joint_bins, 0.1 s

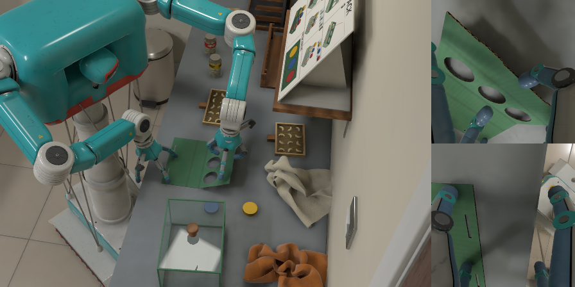R joints 71 18 -88 102 57 -74 -70, 350 23 0, 17 13 -98, -98 14 -15, 126, tips 0 -73 123, 72 0 123, 0 72 123, -72 0 123. L joints 74 44 -80 83 -90 76 90, 496 192 52, -7 -5 -100, 79 60 -8, 45, tips 0 31 113, 95 0 110, 0 -27 111, -95 0 110. Torso joints 500. Base. Camera 1282 -580 1419, -47 44 -76, 68 73 0

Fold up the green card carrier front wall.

128 128 128 128 128 128 128 236 128 128 128 128 128 128 128 128 128 128 128 128 129 128 128 131 128 128 131 59 128 127 128 128 128 128 128 128 128 128 128 128 128 128 128 128
